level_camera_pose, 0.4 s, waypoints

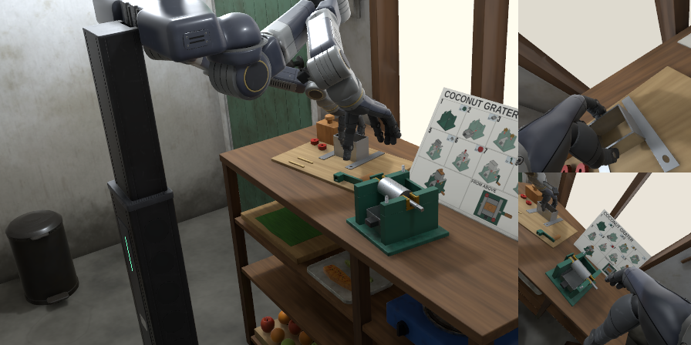R 174 561 1306, -1 100 0, 76 0 65, 96, tips 15 -12 123, 21 106 124, 4 106 125, -13 107 122, -28 104 102. L 212 799 1927, 0 100 0, -78 0 -63, 53, tips 15 -12 124, 24 -79 125, 6 -79 125, -10 -41 57, -21 -41 52. Base. Camera 870, -4 42 91, 99 10 0
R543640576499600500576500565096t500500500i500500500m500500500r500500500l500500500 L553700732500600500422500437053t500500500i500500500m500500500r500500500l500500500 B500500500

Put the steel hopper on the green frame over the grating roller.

L553697732500600500422500437038t501477497i499512498m500511497r499498498l500499499
